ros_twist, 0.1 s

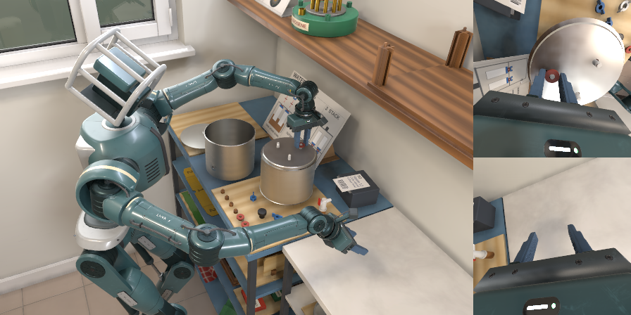R 755 -182 134, 72 25 -64, 33 -94 0, 60. L 605 222 210, 0 1 -100, -88 -48 0, 27. Base. Camera 452 -1111 1108, -5 81 -59, 100 6 0

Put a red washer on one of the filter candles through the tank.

right_twist: {linear: {x: 0.000, y: 0.000, z: 0.000}, angular: {x: 0.00, y: 0.00, z: 0.00}}
right_gripper: {position: 0.060}
left_twist: {linear: {x: -0.005, y: -0.001, z: -0.031}, angular: {x: 0.00, y: 0.00, z: 0.00}}
left_gripper: {position: 0.038}
cmd_vel: {linear: {x: 0.000, y: 0.000}, angular: {z: 0.00}}
